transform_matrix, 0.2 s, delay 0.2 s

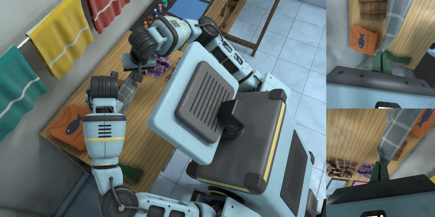R 557 -94 1052, 27 -3 -96, 77 61 19, 3. L 579 100 1056, 27 -4 -96, -96 7 -27, 3. Base. Camera 217 372 1811, 21 -43 -88, -91 -41 -2
right matrix: -0.582 0.769 0.266 0.557 0.791 0.611 -0.034 -0.094 -0.189 0.190 -0.963 1.052; gripper: 0.003
left matrix: -0.073 -0.960 0.271 0.579 -0.997 0.065 -0.037 0.100 0.018 -0.273 -0.962 1.056; gripper: 0.003
base: 0.000 0.000 0.000

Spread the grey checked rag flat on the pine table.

right matrix: -0.544 0.771 0.331 0.588 0.807 0.589 -0.044 -0.080 -0.229 0.243 -0.943 1.077; gripper: 0.004
left matrix: -0.096 -0.936 0.338 0.609 -0.995 0.086 -0.043 0.116 0.011 -0.340 -0.940 1.078; gripper: 0.004
